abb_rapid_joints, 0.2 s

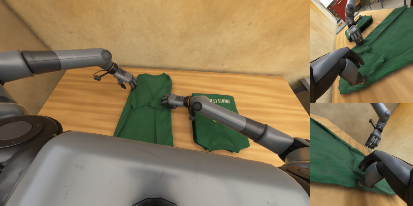R joints 23 56 -59 117 88 -23 -45, 425 -16 35, 9 41 -91, 21 88 42, 30, tips 17 24 124, 26 72 125, 6 70 125, -15 71 121. L joints 56 83 -74 111 121 -49 -68, 477 236 107, 0 0 -100, 0 100 0, 35, tips 17 -21 124, 26 -73 125, 6 -73 125, -15 -73 121. Torso joints 707. Base. Head 9 62. Camera 114 10 643, 46 7 -88, 16 -99 0
T_ROB_R: MoveAbsJ [23.0,55.9,-58.8,116.9,87.6,-22.6,-44.9], vmax, fine, tool0;
T_ROB_R: g_MoveTo 30.1;
T_ROB_R: Set_thumb [16.6,24.5,123.9];
T_ROB_R: Set_index [25.8,72.0,125.0];
T_ROB_R: Set_middle [5.6,70.3,124.6];
T_ROB_R: Set_ring [-14.7,71.1,120.7];
T_ROB_L: MoveAbsJ [55.6,82.6,-73.5,110.9,120.8,-48.8,-67.7], vmax, fine, tool0;
T_ROB_L: g_MoveTo 35.3;
T_ROB_L: Set_thumb [17.2,-21.3,123.9];
T_ROB_L: Set_index [25.9,-73.2,125.1];
T_ROB_L: Set_middle [5.6,-72.9,124.9];
T_ROB_L: Set_ring [-14.9,-73.1,120.5];
Set_torso [707.0];
Set_base [0.0,0.0,0.0];
Set_head [8.9,62.0];

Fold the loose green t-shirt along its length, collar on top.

T_ROB_R: MoveAbsJ [23.1,55.4,-59.0,116.5,87.1,-22.5,-44.6], vmax, fine, tool0;
T_ROB_R: g_MoveTo 21.0;
T_ROB_R: Set_thumb [16.6,29.5,123.9];
T_ROB_R: Set_index [24.8,66.0,125.0];
T_ROB_R: Set_middle [5.6,65.3,124.6];
T_ROB_R: Set_ring [-14.7,67.1,120.7];
T_ROB_L: g_MoveTo 35.6;
T_ROB_L: Set_thumb [17.2,-20.9,123.9];
T_ROB_L: Set_index [25.6,-73.4,125.1];
T_ROB_L: Set_middle [5.6,-73.7,124.3];
T_ROB_L: Set_ring [-15.0,-73.0,120.5];
